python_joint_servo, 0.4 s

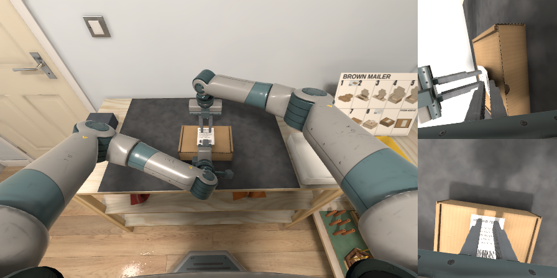R joints 73 9 -87 68 73 -83 61, 686 1 82, 3 0 -100, -3 -100 0, 25. L joints 64 14 -115 113 -8 -99 23, 596 3 92, 91 -3 -42, -42 1 -91, 10. Torso joints 801. Base. Head -1 52. Camera 130 -2 718, 62 -1 -79, -2 -100 0
right.servo_j([1.270, 0.149, -1.524, 1.183, 1.266, -1.444, 1.073])
right.gripper.move(0.025)
left.servo_j([1.111, 0.251, -2.014, 1.970, -0.148, -1.729, 0.393])
left.gripper.move(0.010)
torso.move(0.801)
base.move(0.000, 0.000, 0.000)
head.move(-0.020, 0.902)

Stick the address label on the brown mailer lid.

right.servo_j([1.264, 0.147, -1.528, 1.172, 1.264, -1.438, 1.068])
right.gripper.move(0.026)
left.servo_j([1.109, 0.249, -2.012, 1.985, -0.148, -1.746, 0.390])
